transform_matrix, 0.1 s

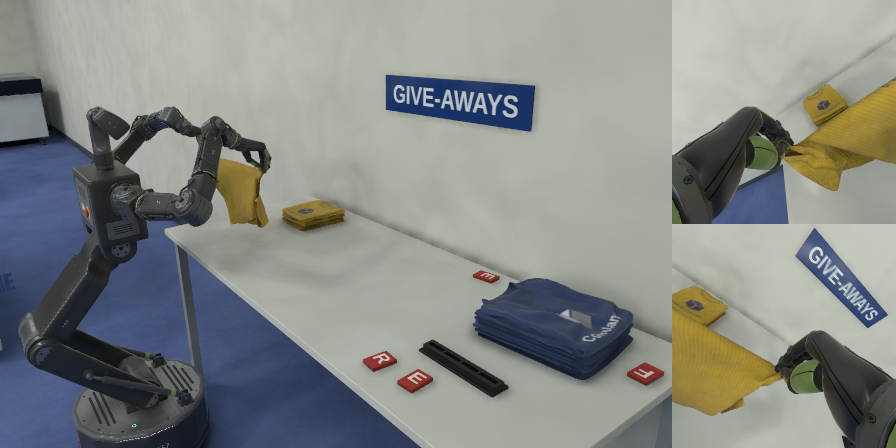R 446 -356 376, 27 -1 -96, 96 -6 27, 0, tips 14 53 119, 21 53 125, 2 56 126, -12 50 122, -28 51 109. L 446 73 359, 24 1 -97, -97 -6 -24, 0, tips 15 -53 119, 23 -55 125, 4 -55 125, -13 -50 122, -27 -52 109. Base. Camera -386 -2026 828, 53 78 -34, 82 -57 -3
right matrix: 0.060 0.961 0.270 0.446 0.998 -0.059 -0.012 -0.356 0.005 0.270 -0.963 0.376; gripper: 0.000; thumb: 0.014 0.053 0.119; index: 0.021 0.053 0.125; middle: 0.002 0.056 0.126; ring: -0.012 0.050 0.122; little: -0.028 0.051 0.109
left matrix: 0.064 -0.970 0.236 0.446 -0.998 -0.065 0.006 0.073 0.010 -0.236 -0.972 0.359; gripper: 0.000; thumb: 0.015 -0.053 0.119; index: 0.023 -0.055 0.125; middle: 0.004 -0.055 0.125; ring: -0.013 -0.050 0.122; little: -0.027 -0.052 0.109
base: 0.000 0.000 0.000

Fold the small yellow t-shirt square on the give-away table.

right matrix: 0.094 0.959 0.269 0.439 0.996 -0.092 -0.020 -0.369 0.005 0.269 -0.963 0.377; thumb: 0.021 0.080 0.100; index: 0.019 0.031 0.113; middle: 0.005 0.042 0.118
left matrix: 0.073 -0.965 0.252 0.445 -0.997 -0.073 0.009 0.080 0.009 -0.252 -0.968 0.371; thumb: 0.021 -0.080 0.100; index: 0.019 -0.032 0.113; middle: 0.005 -0.044 0.119; ring: -0.013 -0.051 0.122; little: -0.028 -0.053 0.109
